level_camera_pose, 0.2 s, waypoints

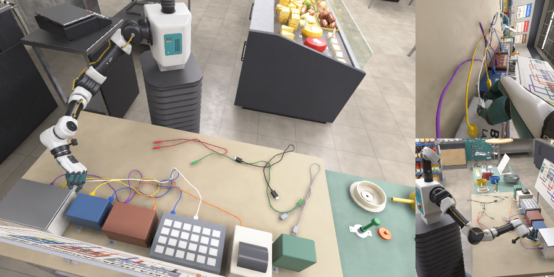R -486 856 444, -14 71 -69, 98 0 -19, 3, tips 17 34 124, 16 60 125, 7 45 63, -10 43 56, -22 41 51. Base. Camera 910, 5 75 66, 100 -7 0
R379714361486571431598500481003t500500500i500500500m500500500r500500500l500500500 B500500500

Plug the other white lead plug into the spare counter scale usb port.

R377714360486571431598500480000t503536482i508463479m500500501
